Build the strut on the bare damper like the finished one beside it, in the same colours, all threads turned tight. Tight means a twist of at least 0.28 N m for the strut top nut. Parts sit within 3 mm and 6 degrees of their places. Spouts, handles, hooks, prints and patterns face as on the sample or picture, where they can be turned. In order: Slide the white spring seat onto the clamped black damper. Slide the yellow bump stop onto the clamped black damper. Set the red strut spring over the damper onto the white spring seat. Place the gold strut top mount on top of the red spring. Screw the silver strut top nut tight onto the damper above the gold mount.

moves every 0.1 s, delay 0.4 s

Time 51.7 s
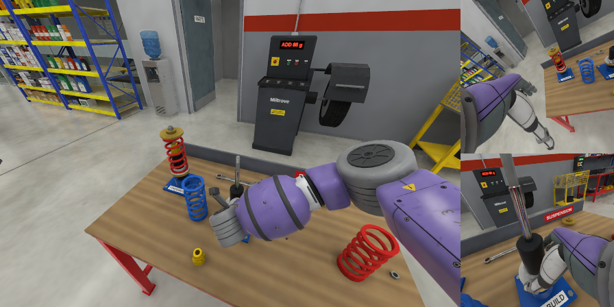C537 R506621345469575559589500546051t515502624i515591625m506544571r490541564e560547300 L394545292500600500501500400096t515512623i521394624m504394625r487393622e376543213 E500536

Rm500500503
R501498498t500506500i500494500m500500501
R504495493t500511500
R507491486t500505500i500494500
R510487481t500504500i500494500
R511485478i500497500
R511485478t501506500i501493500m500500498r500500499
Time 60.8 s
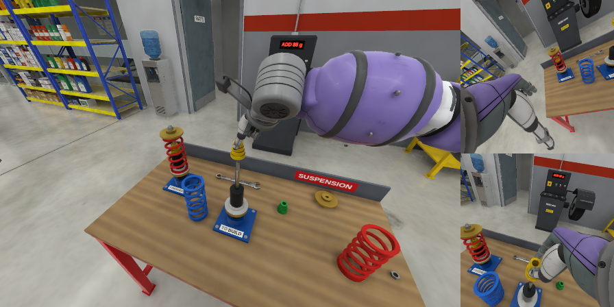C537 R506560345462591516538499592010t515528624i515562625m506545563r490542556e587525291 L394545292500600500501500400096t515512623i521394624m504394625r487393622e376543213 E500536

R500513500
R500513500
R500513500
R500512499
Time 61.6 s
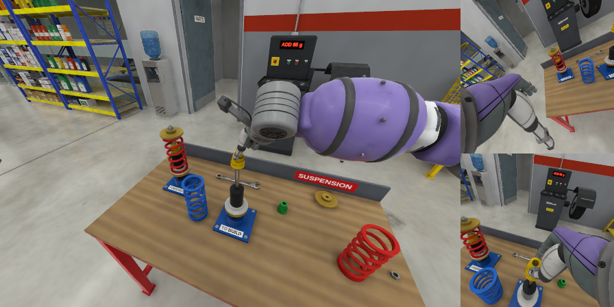C537 R507569345462591517538499592010t515528624i515562625m506545563r490543555e587530291 L394545292500600500501500400096t515512623i521394624m504394625r487393622e376543213 E500536

hold
hold
R499507500
R499514501
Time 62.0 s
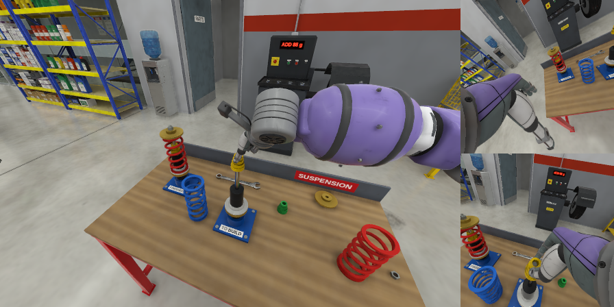C537 R507570345462591516538499592010t515528624i515563625m506545563r490543555e587530291 L394545292500600500501500400096t515512623i521394624m504394625r487393622e376543213 E500536

R499520501
R500524500
R500527500
R500527500
R500527500
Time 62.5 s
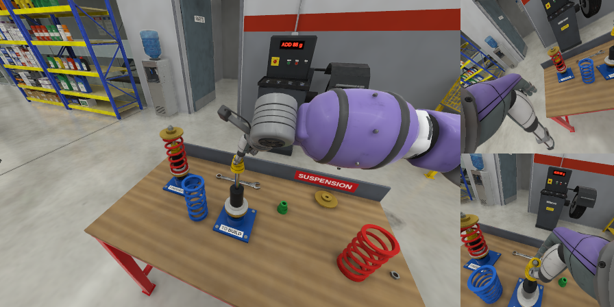C537 R506573346462591516538499592010t515528624i515562625m506545563r490543555e587533291 L394545292500600500501500400096t515512623i521394624m504394625r487393622e376543213 E500536

R500526500
R500522500
R500517500
R500514500
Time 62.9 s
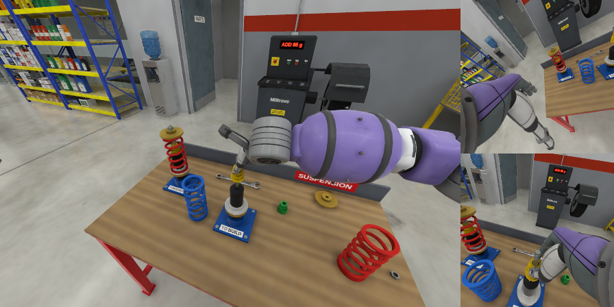C537 R506584346462591516538499592010t515528624i515562625m506545563r490543555e587538291 L394545292500600500501500400096t515512623i521394624m504394625r487393622e376543213 E500536

R500512500
hold
hold
hold
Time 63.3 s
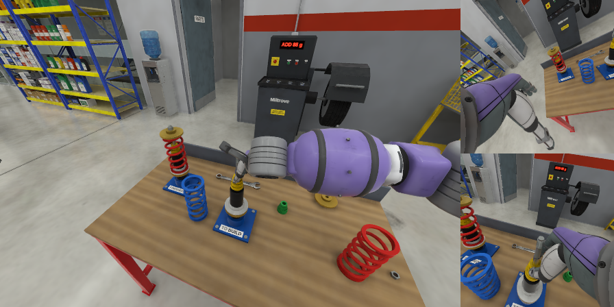C537 R506592345462591516538499592010t515528624i515562625m506545563r490543555e587542291 L394545292500600500501500400096t515512623i521394624m504394625r487393622e376543213 E500536

R500505500
hold
hold
R500503500t501515496i503484495
R500502500t500499500i500499500
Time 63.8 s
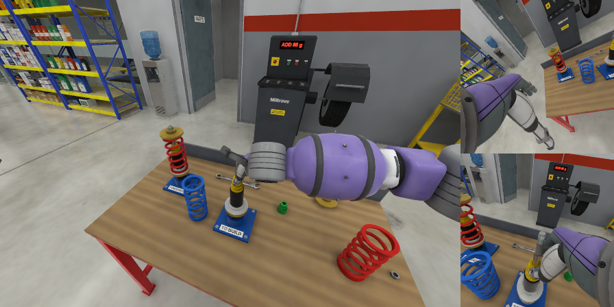C536 R506593346462591516538499592011t516528624i516563626m506545563r490543555e587543291 L394545292500600500501500400096t515512623i521394624m504394625r487393622e376543213 E500536

R500501500i500501500
Rt500499500i500502500
Rt500499500i500502500
Rt500498500i500502500
Rt499492500i499509500m500499504r500498504
Rt499488500i499516499m500499506r500497506
Rt500488500i500516499m500500507r500497507
Rt500493500i500509500m500500506r500499506
Ri500502500m500500505r500500505
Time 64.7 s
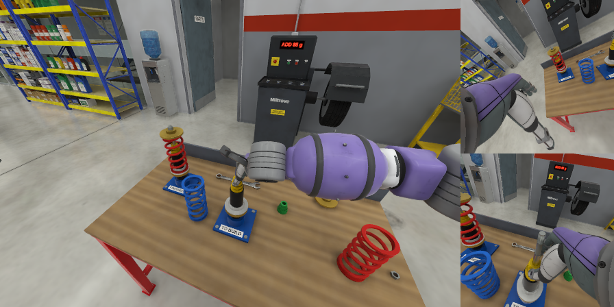C537 R506593345462591516538499592015t516525624i515566626m506545563r490543555e587543291 L394545292500600500501500400096t515512623i521394624m504394625r487393622e376543213 E500536

R501499500t500499500m500499504
R506495497t500494500i500505500e506493497
R512490495t500488500i500511500
R518485493t500484500i500516500
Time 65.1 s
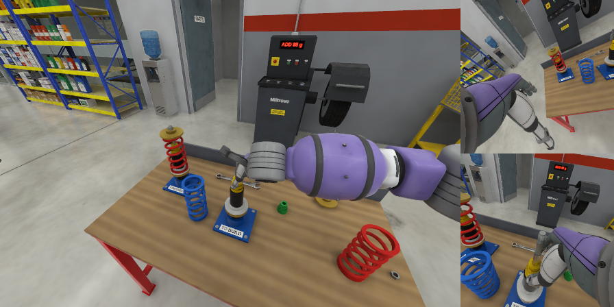C537 R506593345462591516538499592035t515513624i515582625m506544571r490540564e587543291 L394545292500600500501500400096t515512623i521394624m504394625r487393622e376543213 E500536

R521483491499500500500t500484500i500514500
R524482490i500510499
R528484488
R535489484
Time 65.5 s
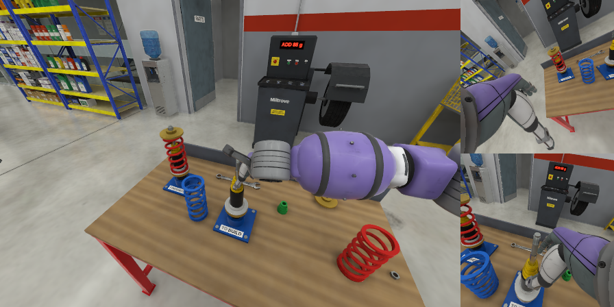C537 R510590344462591516538499592046t515505625i515589625m506543574r490540566e591540289 L394545292500600500501500400096t515512623i521394624m504394625r487393622e376543213 E500536

R541492482500500501500
R545495480
R546499479
R547501478500500500500
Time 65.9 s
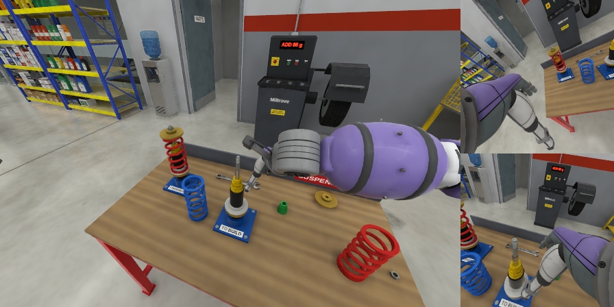C537 R521583339462591516538500592064t515492624i515599626m506543574r490540566e603536280 L394545292500600500501500400096t515512623i521394624m504394625r487393622e376543213 E500536

R546503479
R547505479
R546506480500500501500
R546508480
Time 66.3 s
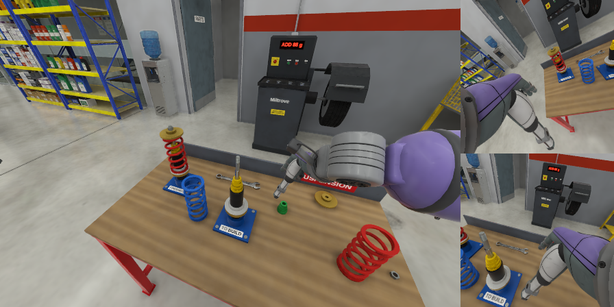C537 R540582331461591516538500592064t515492624i515598626m506543574r490540566e618536261 L394545292500600500501500400096t515512623i521394624m504394625r487393622e376543213 E500536

R546510479
R546511479
R546513480e502497450
R544515481e499500456
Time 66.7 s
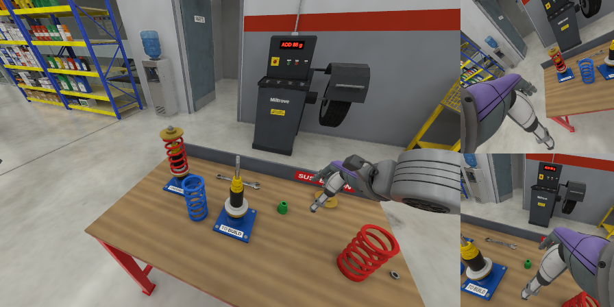C537 R560584322461590517538500592064t515492624i515598626m506543574r490540566e626536237 L394545292500600500501500400096t515512623i521394624m504394625r487393622e376543213 E500536

R543516481
R536515484500500501500
R530516486
R522513490
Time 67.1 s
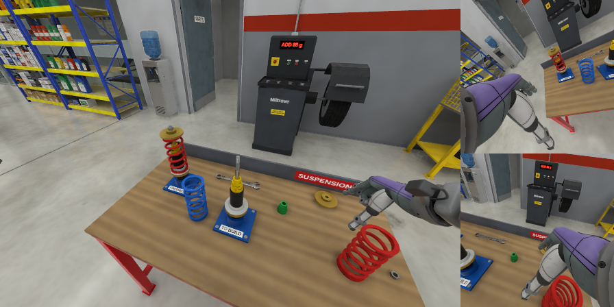C537 R580589313461590516538500592064t515492624i515598626m506543574r490540566e627534215 L394545292500600500501500400096t515512623i521394624m504394625r487393622e376543213 E500536

R513509494
hold
R501501500
R500500500
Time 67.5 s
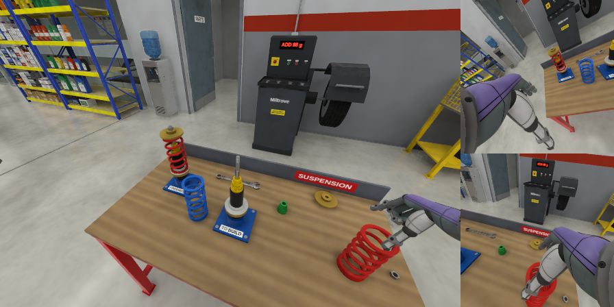C537 R595595307460590517538500592064t515492624i515598626m506543574r490540566e626533206 L394545292500600500501500400096t515512623i521394624m504394625r487393622e376543213 E500536

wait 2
R500501500
R500508500
R500516500
R500519500
R500519500
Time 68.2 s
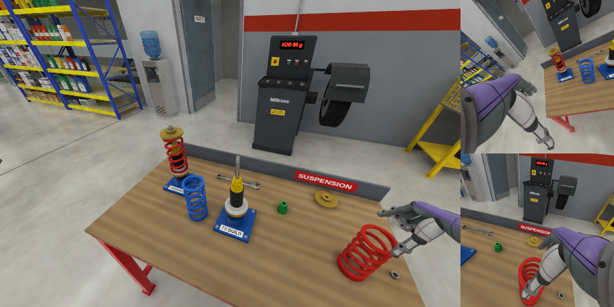C537 R597597306460590516538500592064t515492624i515598626m506543574r490540566e626533205 L394545292500600500501500400096t515512623i521394624m504394625r487393622e376543213 E500536

R501517500
R500514500
R500508500
hold
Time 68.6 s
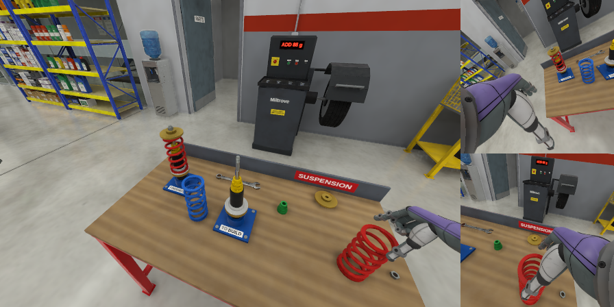C537 R597603306460590516538500592064t515492624i515598626m506543574r490540566e626533208 L394545292500600500501500400096t515512623i521394624m504394625r487393622e376543213 E500536

hold
R500500500
hold
hold
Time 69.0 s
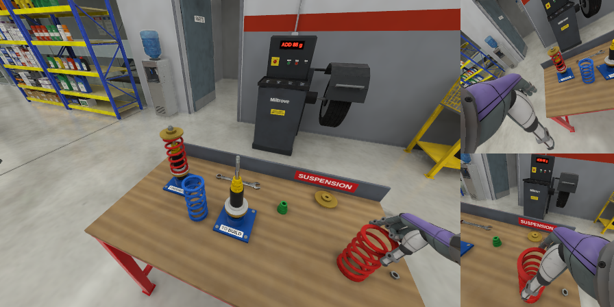C537 R597608306460590516538500592064t515492624i515598626m506543574r490540566e626534210 L394545292500600500501500400096t515512623i521394624m504394625r487393622e376543213 E500536

Rt500506500i500499499
hold
Ri500500499
Rt500505500i500507498
Rt500506500
Rt500508501i500501500
Rt501523500i501480502m500500498r500500498
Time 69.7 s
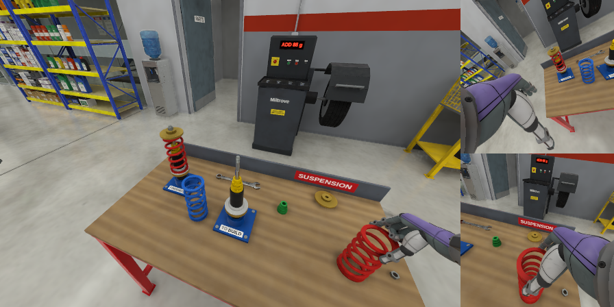C537 R597608306460590516538500592056t515497624i515594627m506543574r490540566e626534210 L394545292500600500501500400096t515512623i521394624m504394625r487393622e376543213 E500536

Rt502538496i502463500m500500497r500500497
Rt503542493i503458498m500500497
Rt503544491i503461496m500500497r500500497
R500500500i502461495m500500497r500500497
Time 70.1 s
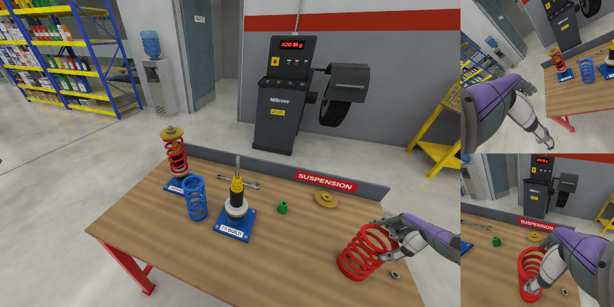C537 R597608306460590516538500592050t515504625i515595627m506543574r490540566e626534210 L394545292500600500501500400096t515512623i521394624m504394625r487393622e376543213 E500536

Ri502460495m500500497
Rm500500497r500500497
hold
Rm500500497r500501497
